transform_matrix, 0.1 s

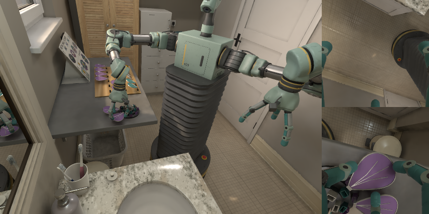R 551 -150 54, 18 4 -98, 71 -69 10, 65, tips 0 -41 146, 35 20 146, -35 20 146. L 373 478 275, 0 0 -100, 40 -91 0, 142, tips 0 82 147, 71 -41 147, -71 -41 147. Base. Camera 985 470 645, -65 -50 -58, -65 75 9
right matrix: 0.679 0.713 0.176 0.551 0.718 -0.695 0.041 -0.150 0.152 0.098 -0.984 0.054; gripper: 0.065; thumb: 0.000 -0.041 0.146; index: 0.035 0.020 0.146; middle: -0.035 0.020 0.146
left matrix: 0.915 0.404 0.000 0.373 0.404 -0.915 -0.001 0.478 0.000 0.001 -1.000 0.275; gripper: 0.142; thumb: 0.000 0.082 0.147; index: 0.071 -0.041 0.147; middle: -0.071 -0.041 0.147
base: 0.000 0.000 0.000

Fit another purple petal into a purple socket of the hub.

right matrix: 0.679 0.713 0.176 0.546 0.718 -0.695 0.042 -0.153 0.152 0.098 -0.984 0.082; middle: -0.035 0.021 0.147
left matrix: 0.915 0.404 0.000 0.373 0.404 -0.915 -0.002 0.477 -0.001 0.001 -1.000 0.275
